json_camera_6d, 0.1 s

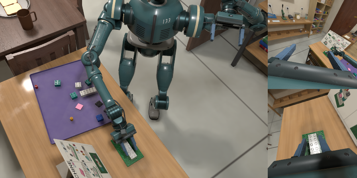R -15 295 1277, 36 90 25, -83 43 -34, 41. L 396 -208 1142, -18 96 -23, -98 -18 3, 110. Base. Camera 1264, 6 -56 -82
{"right": {"position": [-0.015, 0.295, 1.277], "rotation": [0.416, 0.086, -0.905, -0.833, 0.434, -0.342], "gripper": 0.041}, "left": {"position": [0.396, -0.208, 1.142], "rotation": [0.014, -0.232, -0.973, -0.984, -0.176, 0.028], "gripper": 0.110}, "base": [0.000, 0.000, 0.000]}

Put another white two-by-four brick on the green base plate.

{"right": {"position": [-0.014, 0.292, 1.272], "rotation": [0.416, 0.086, -0.905, -0.833, 0.435, -0.342], "gripper": 0.041}, "left": {"position": [0.396, -0.208, 1.142], "rotation": [0.013, -0.232, -0.973, -0.984, -0.176, 0.028], "gripper": 0.110}, "base": [0.000, 0.000, 0.000]}
